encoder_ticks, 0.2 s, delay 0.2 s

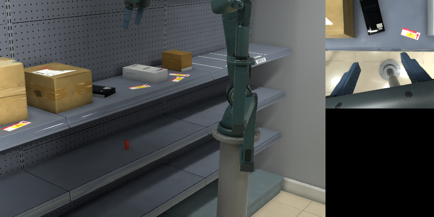R joints -2 5 75 54 79 145, 404 -72 578, 28 -15 -95, -32 -95 5, 78. Camera 69 1628 795, 12 -95 -30, -99 -13 1
2030,2108,2901,2664,2947,3697,78

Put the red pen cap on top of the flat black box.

2075,2044,3069,2412,2861,3832,46
